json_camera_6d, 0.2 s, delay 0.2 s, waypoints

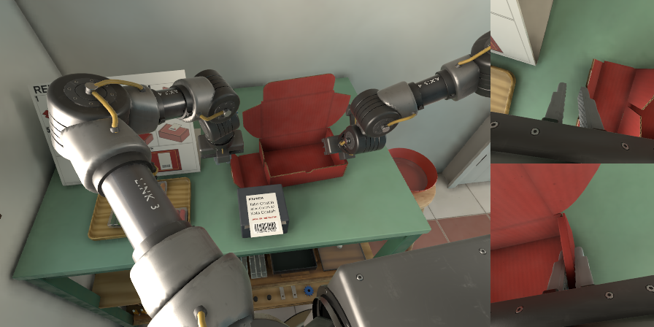R 269 -53 890, -7 4 100, 98 -17 8, 9. L -65 -11 824, -3 40 92, 98 -15 10, 19. Base. Camera 706, -4 -62 -78
{"right": {"position": [0.269, -0.053, 0.890], "rotation": [-0.176, -0.984, 0.026, 0.982, -0.173, 0.079], "gripper": 0.009}, "left": {"position": [-0.065, -0.011, 0.824], "rotation": [-0.181, -0.903, 0.390, 0.983, -0.154, 0.098], "gripper": 0.019}, "base": [0.000, 0.000, 0.000]}

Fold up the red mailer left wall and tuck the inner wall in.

{"right": {"position": [0.268, -0.051, 0.894], "rotation": [-0.175, -0.985, 0.008, 0.981, -0.174, 0.082], "gripper": 0.007}, "left": {"position": [-0.082, 0.001, 0.836], "rotation": [-0.214, -0.895, 0.391, 0.972, -0.234, -0.005], "gripper": 0.020}, "base": [0.000, 0.000, 0.001]}
